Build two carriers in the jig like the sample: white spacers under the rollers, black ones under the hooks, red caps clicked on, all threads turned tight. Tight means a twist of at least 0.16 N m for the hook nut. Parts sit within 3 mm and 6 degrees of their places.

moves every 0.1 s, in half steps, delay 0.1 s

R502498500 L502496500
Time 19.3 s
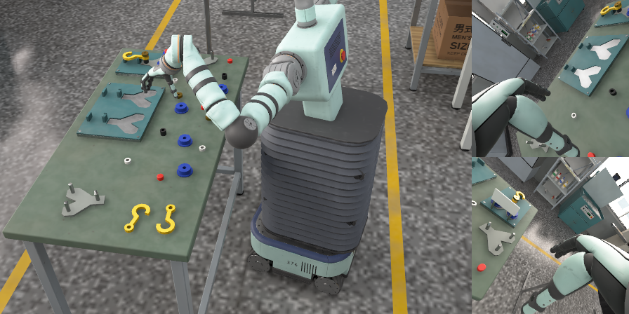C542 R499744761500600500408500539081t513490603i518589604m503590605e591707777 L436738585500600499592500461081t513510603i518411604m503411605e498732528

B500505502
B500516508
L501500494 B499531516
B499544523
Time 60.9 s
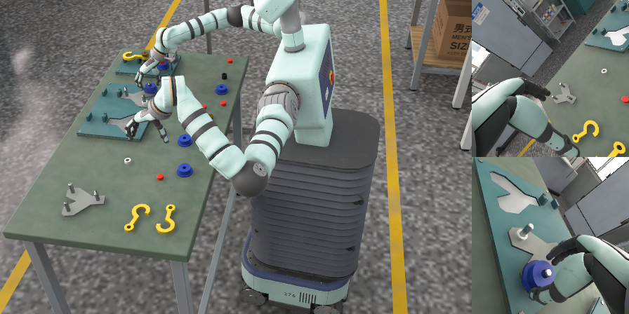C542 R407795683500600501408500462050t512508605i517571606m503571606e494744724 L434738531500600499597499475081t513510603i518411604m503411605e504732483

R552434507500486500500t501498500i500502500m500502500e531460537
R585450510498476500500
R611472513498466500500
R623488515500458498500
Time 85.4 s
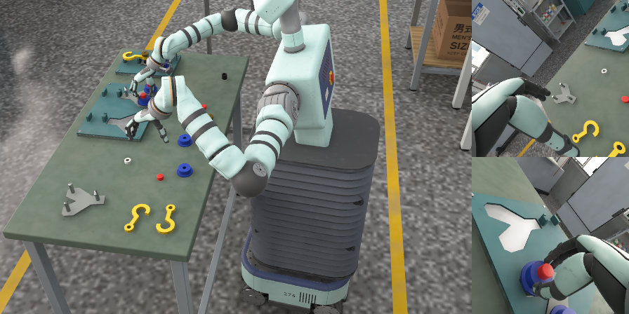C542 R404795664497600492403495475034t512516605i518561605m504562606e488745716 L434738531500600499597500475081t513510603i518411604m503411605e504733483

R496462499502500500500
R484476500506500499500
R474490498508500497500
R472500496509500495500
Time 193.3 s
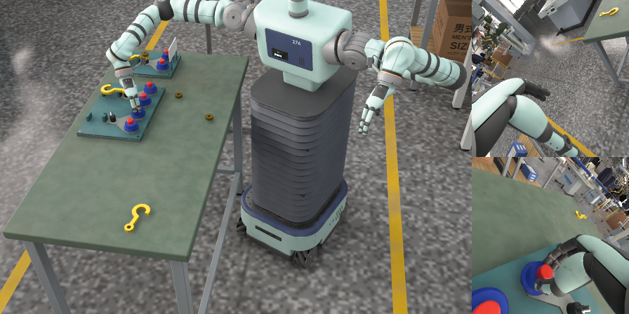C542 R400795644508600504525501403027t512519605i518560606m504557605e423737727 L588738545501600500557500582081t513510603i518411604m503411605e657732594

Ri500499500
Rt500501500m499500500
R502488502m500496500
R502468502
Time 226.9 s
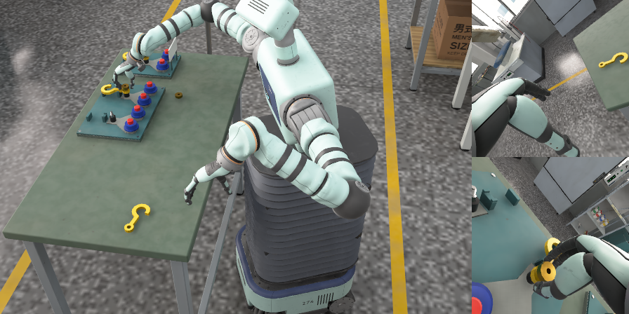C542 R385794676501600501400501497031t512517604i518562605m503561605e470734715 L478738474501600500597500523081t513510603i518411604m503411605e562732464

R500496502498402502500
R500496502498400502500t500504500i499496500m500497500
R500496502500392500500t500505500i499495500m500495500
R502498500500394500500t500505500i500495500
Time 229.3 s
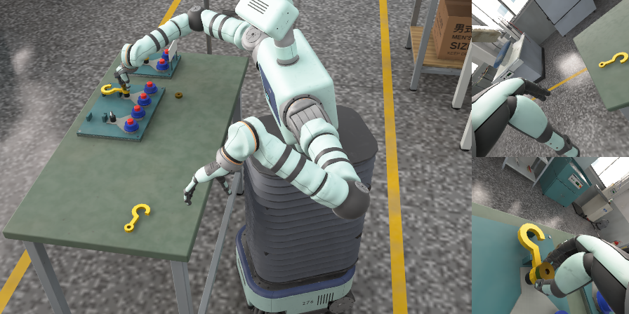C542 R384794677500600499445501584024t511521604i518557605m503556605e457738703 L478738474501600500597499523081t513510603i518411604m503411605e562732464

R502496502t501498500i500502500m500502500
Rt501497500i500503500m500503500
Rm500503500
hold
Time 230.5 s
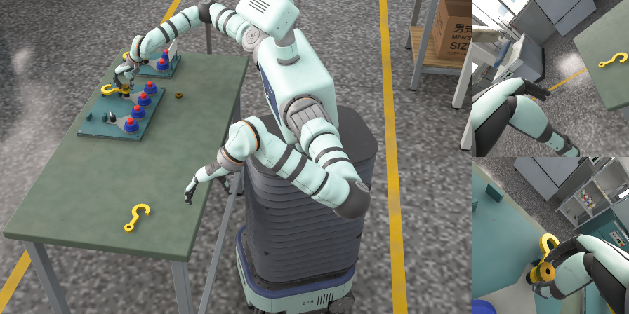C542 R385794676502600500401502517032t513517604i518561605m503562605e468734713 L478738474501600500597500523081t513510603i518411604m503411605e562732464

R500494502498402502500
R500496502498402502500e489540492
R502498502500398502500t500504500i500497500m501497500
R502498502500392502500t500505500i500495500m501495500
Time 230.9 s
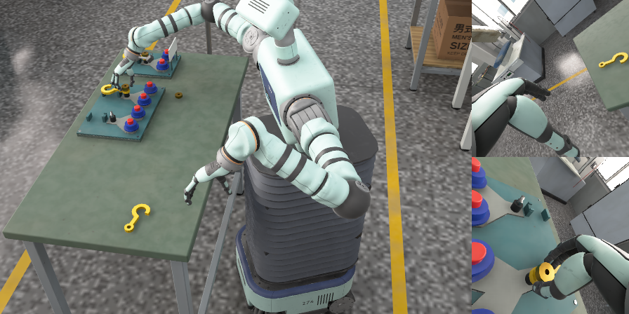C542 R384793677501600501417501444032t513517604i518561605m503562605e470736715 L478738474501600500597500523081t513510603i518411604m503411605e562732464

R502496500498394500500t500505500
R502496498498414500500t500504500i500501500m500495500
R502496498500440500500t500499500m500495500
R502496498502468500500t500501500i500498500m499500500
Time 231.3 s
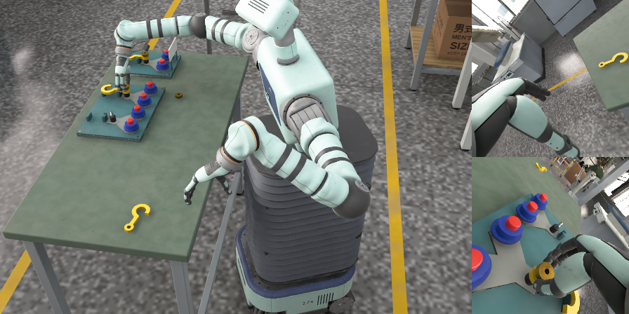C542 R384793677500600499478499402025t513520605i518559606m504557605e459746704 L478738474501600500597500523081t513510603i518411604m503411605e562732464

R504496499502496500500t500507498i500494499m500500499
R504496501502524500500t500511498i500492499m500499499
R504496503502552500500t501509498
R502496500500582500500t502509498m500497499
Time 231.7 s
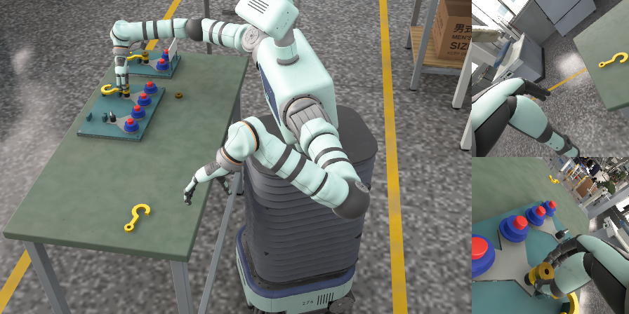C542 R384793677500600500484500401023t512521604i518557605m503556605e458746702 L478738474501600500597500523081t513510603i518411604m503411605e562732464

R502496500500602500500i499493498
R502496500500606500500t503510498m500497499
R502496498500604502500t503512497i499491498m500496499
R503498496500600502500i499492498m500497499
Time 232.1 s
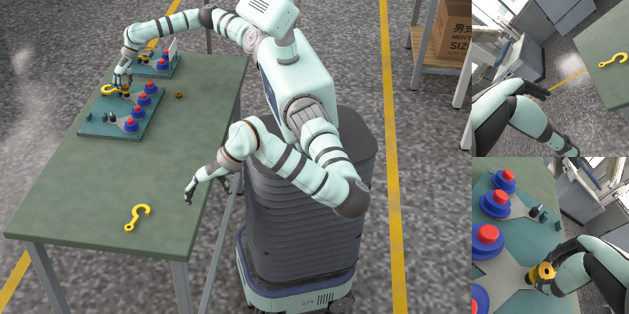C542 R384793677501600501424502435022t512521604i518557605m503556605e469739714 L478738474501600500597500523081t513510603i518411604m503411605e562732464

R503496496498598502500
R502496498500602502500
R500498500500608502500
R500498500500612502500e449516459
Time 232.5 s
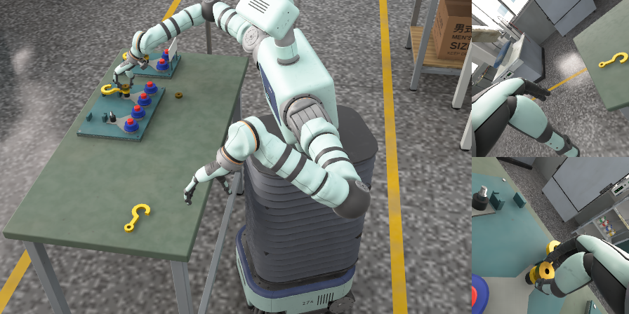C542 R385794677501600500400501506022t512522604i518557605m503556605e470734714 L478738474501600500597499523081t513510603i518411604m503411605e562732464

R500496500502614500500
R498496500502598500500t501505499i500496499m500499500
R498496500502574500500t499500500i500501500m500501500
R500496500502532500500t500499500
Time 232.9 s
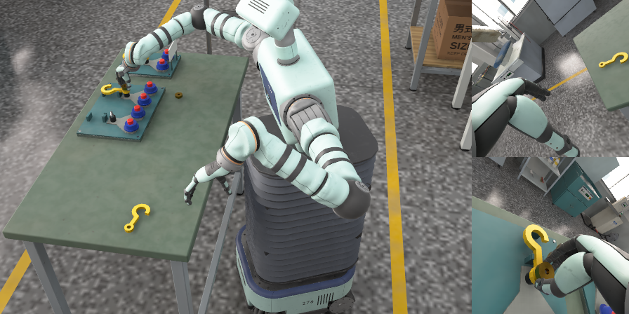C542 R384794677500600499435501576022t512521604i518557605m503555605e459738705 L478738474501600500597499523081t513510603i518411604m503411605e562732464

R502496500502482500500t501499500i500502500m500502500
R504496503502438500500t501498500i500502500m500502500
R504498503500408500500t501497500i500503500m500503500
R502498500500392500500i500503500m500503500
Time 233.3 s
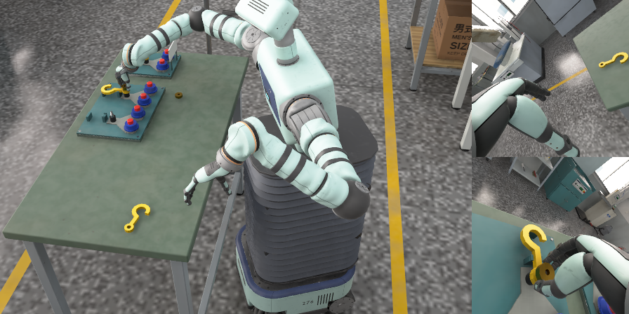C542 R384794677500600500430500571027t511519604i518559605m503558605e460738706 L478738474501600500597499523081t513510603i518411604m503411605e562732464

R502496500500388500500
R502496502498390500500
R502496502498396502500m500501500
R502496502498402502500t501500500
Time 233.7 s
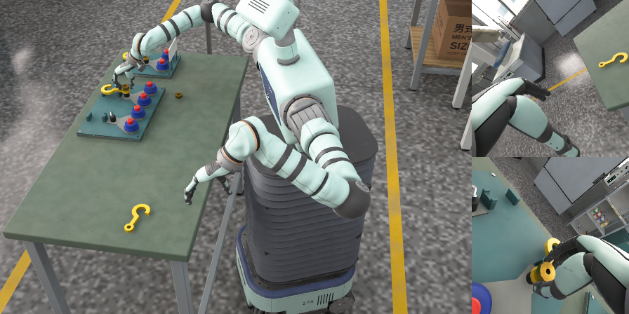C542 R385794676502600501400502496032t512517604i518562605m503561605e470734715 L478738474501600500597500523081t513510603i518411604m503411605e562732464

R500494502498402502500m501501500
R500494502498398500500t501504500i500496500m501497500
R502498502500392500500t500505500i500494500m500496500
R502498500498394502500t500505500m500496500
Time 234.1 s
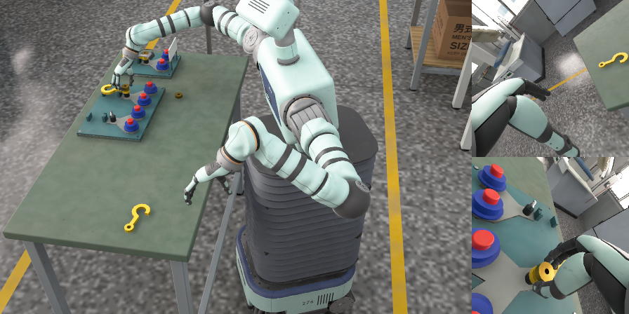C542 R385793677501600501430501429031t513518604i518561605m504561605e468740713 L478738474501600500597500523081t513510603i518411604m503411605e562732464

R502496498498414502500t500504500i500500499m500496500
R502496498500438500500t500499500i500501500m500496501
R502496498502468500500i500501500m500495500
R504496499502496500500t500504499i500497500m500500499
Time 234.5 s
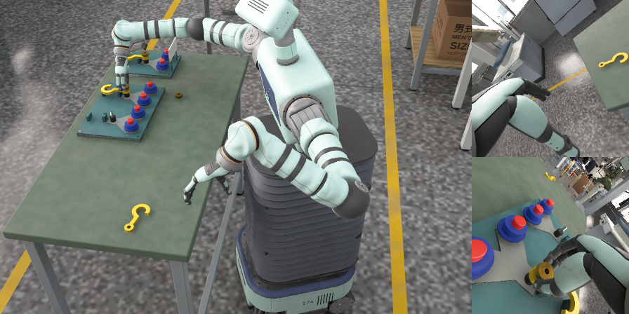C542 R384794677500600499488499401025t513520605i518559605m503556606e457746701 L478738474501600500597500523081t513510603i518411604m503411605e562732464

R504496501502526500500t500510498i500494499m500499499e517490525
R504496503502552500500t501511498i500494499m500499499
R502496500500580500500t501509498
R502496500500602500500t502509498i499494498m500497499
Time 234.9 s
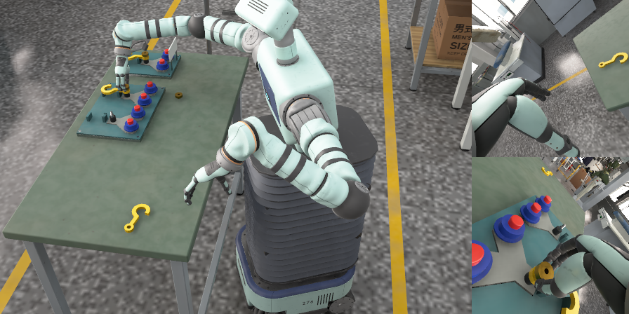C542 R384794677500600501472501404022t512522604i518558605m503556605e460744706 L478738474501600500597500523081t513510603i518411604m503411605e562732464

R502496500500606500500t502510498i499493498
R502496498500604502500t503511497i499492498m500496499
R503496496498600502500
R503498496498598502500m501497499
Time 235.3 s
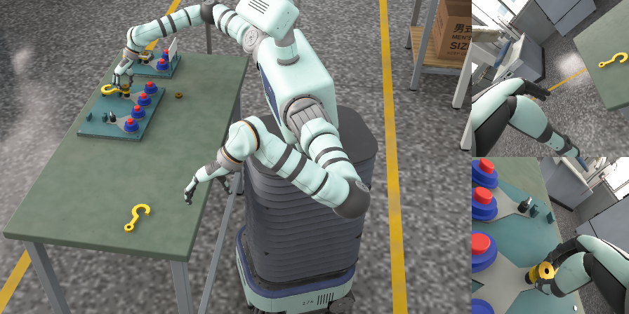C542 R384794677501600501413502451022t512522604i518557605m503555605e470735715 L478738474501600500597500523081t513510603i518411604m503411605e562732464

R500498498500602502500
R500496498500608502500
R498496498502612500500
R498496500502614500500m500497499
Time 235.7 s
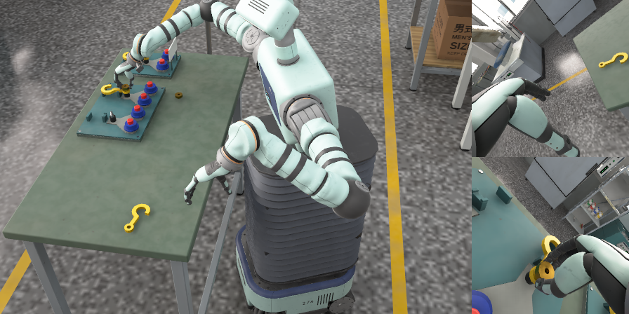C542 R385794677501600499404501527022t512522604i518557605m504556605e467734713 L478738474501600500597500523081t513510603i518411604m503411605e562732464

R498496500502598502500t501505499i500497499m500499499
R500496500502574500500t500501500i500501500m500501500
R500496500502546500500t500499500
R500496500502520500500t501499500i500502500m500502500
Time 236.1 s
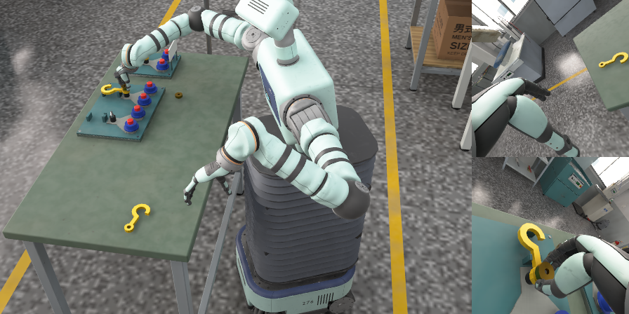C542 R384794677500600499445501584023t511521604i518558605m504556605e457738703 L478738474501600500597500523081t513510603i518411604m503411605e562732464

Rt501498500i500502500m500502500
Rt501498500i500504500m500503500
Rt501498500i500502500
R502496500500484500500e503494505
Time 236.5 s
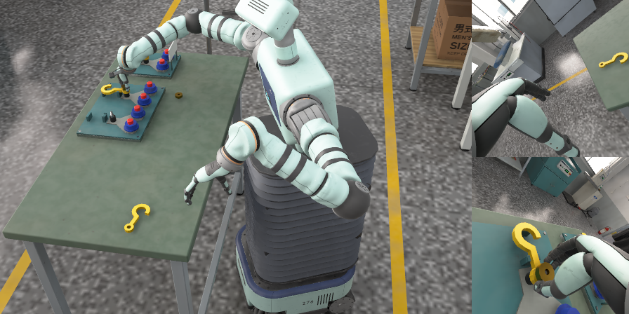C542 R384794677500600500453500588029t511518604i518561605m503559605e455738701 L478738474501600500597500523081t513510603i518411604m503411605e562732464

R502496500500462500500m500502500
R504498501500434500500
R504498503500408500500
R502496502498392500500
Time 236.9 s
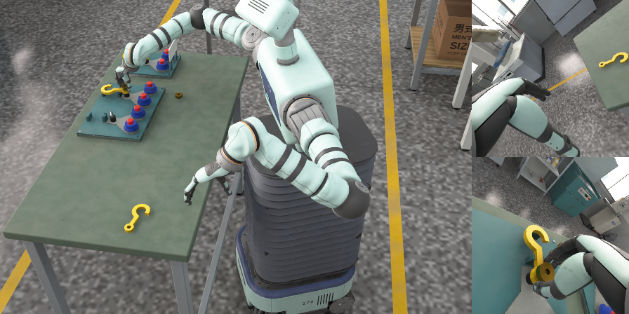C542 R384794676501600500423500564031t512517604i518561605m503561605e459736706 L478738474501600500597500523081t513510603i518411604m503411605e562732464

R504496501498386500500
R504496501498390502500
R502496502498398502500
R500496502500402502500
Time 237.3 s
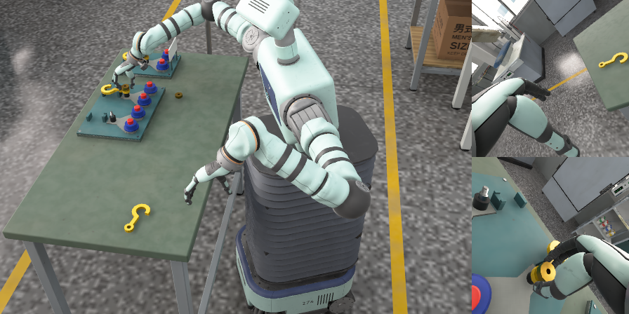C542 R385794676501600501401501487032t512517604i518561605m503562605e470733715 L478738474501600500597500523081t513510603i518411604m503411605e562732464

R498496502498404502500
R500496502498402500500t501503500i500498500m500498500e478554481
R502496502500396500500t501505500i500495500m500495500
R502498502498394500500
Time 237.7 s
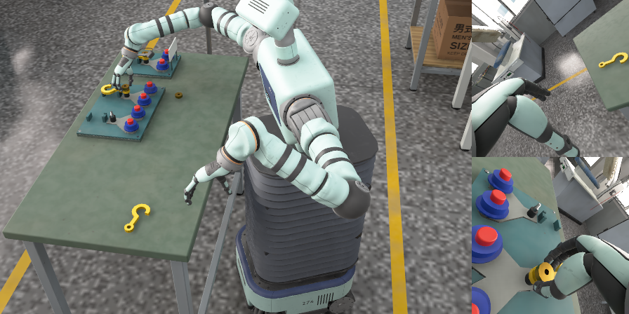C542 R384794677501600501436501423029t512519604i518560605m503560605e469739713 L478738474501600500597500523081t513510603i518411604m503411605e562732464

R502496498498410502500t500504500i500501500m500495500
R505496497500436502500t500499500m500495500
R504496499502466500500t500501500i500499500m500500499
R504496501502492498500t500506499i500495499m500499499
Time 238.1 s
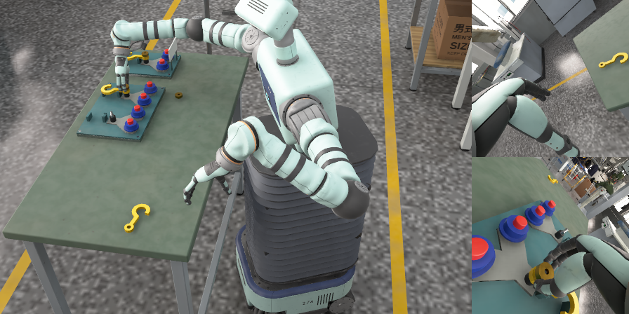C542 R384794677500600499490499401026t513520605i518560605m503556605e457747702 L478738474501600500597499523081t513510603i518411604m503411605e562732464

R504496501502522500500t500510498i499492499m500499499
R502498500502550500500t500506499i500496500m500499500
R502498500500578500500t502507499
R502498500500600500500i500496499m500498500e559460559
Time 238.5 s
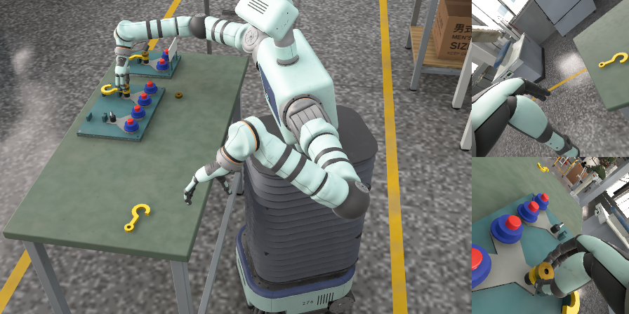C542 R384794677500600501466501406023t512521604i518557606m503556605e460746705 L478738474501600500597500523081t513510603i518411604m503411605e562732464

R502498500500606500500t503509498i499495498
R502498498500604502500t503511497i499493498m500497499
R502498498500600502500t503512497
R503496496498598502500
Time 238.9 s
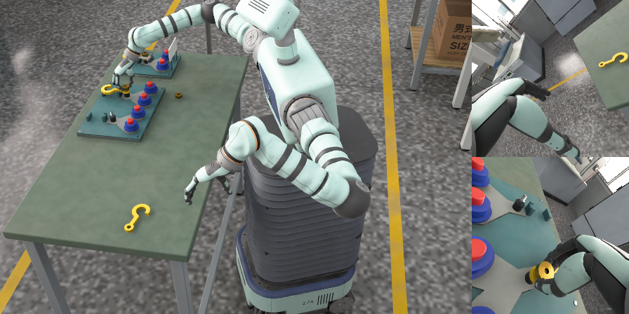C542 R385794677501600501409501458022t512522604i518558605m503556605e470736715 L478738474501600500597500523081t513510603i518411604m503411605e562732464

R500496498498602502500i499492498
R498498498500608500500t503511497
R498496498502612500500
R498496500502612500500
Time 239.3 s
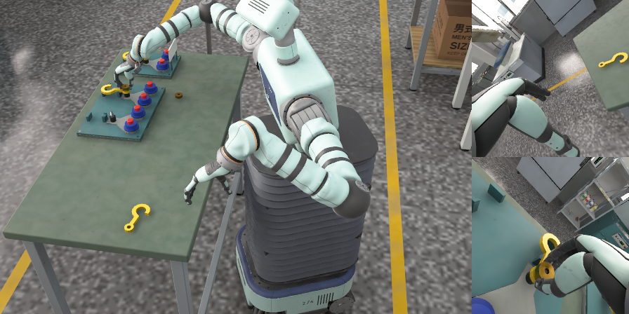C542 R385794677501600499406502535022t512522604i517557605m503556605e468734713 L478738474501600499597500523081t513510603i518411604m503411605e562732464

R498496500502600502500t502506499i500496499m500499500
R500496500504578501500t499500500i501500500m500500501
R500496500504536501500t500499500i500501500m500501500
R500496500502484500500t501499500i500502500m500502500
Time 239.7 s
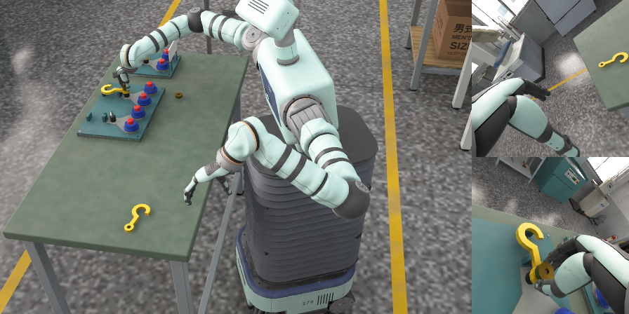C542 R384794677500600499447501585024t511521604i518558605m503557606e457738703 L478738474501600500597500523081t513510603i518411604m503411605e562732464

R502496502500440500500t501498500i499502500m500502499
R504498503500408500500t501498500i500503500m500503500
R504496503500390500500t500497500i500502500
R504496501500384500500m500502500e549474541
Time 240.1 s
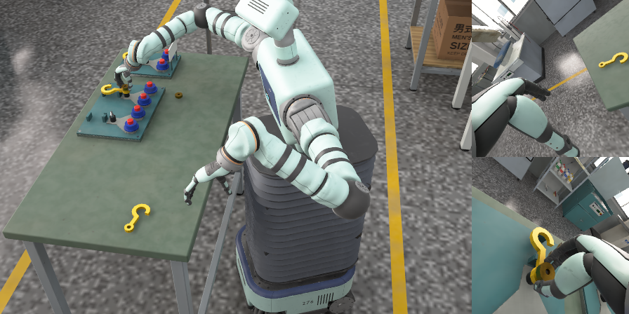C542 R384794676501600500412501548029t512519604i517561605m503560605e463737709 L478738474501600500597500523081t513510603i518411604m503411605e562732464

R502496500500388500500
R500496502498396502500t501499500m500501500
R499496504498402502500t501504500i500497500m501496500
R499494504500400502500t501506500i500495500m501495500
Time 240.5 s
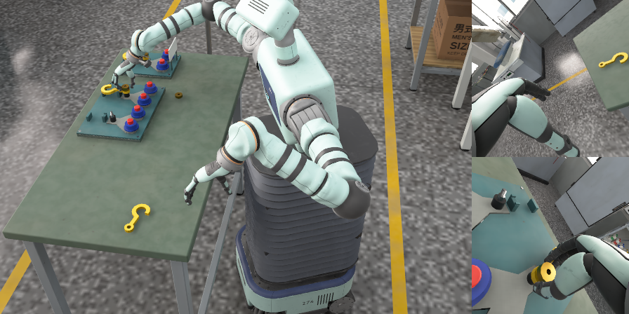C542 R385794676501600501405501468032t512517604i517561605m503561605e471733715 L478738474501600500597500523081t513510603i518411604m503411605e562732464

R500496502500398500500m500495500
R502498500498412500500t500505500m500495500
R502496498498434502500t500502500m500499500
R502496498500462502500t500507498i500494498m500499499
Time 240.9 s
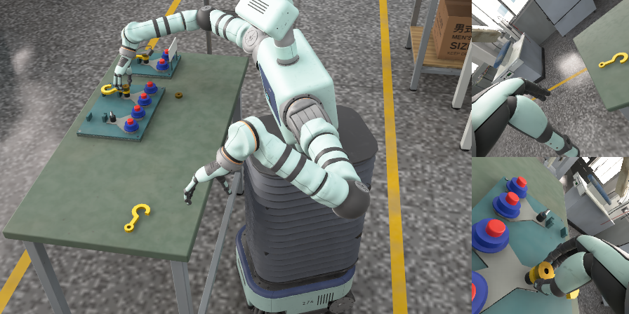C542 R384794677501600500447500415024t513521605i517559606m503556606e466741712 L478738474501600500597500523081t513510603i518411604m503411605e562732464

R504496499500488500500t501512497i500492498m500498499
R504496501500520500500m500498499
R502496500500548500500t501513497i500491498m500496499
R502496500500574500500
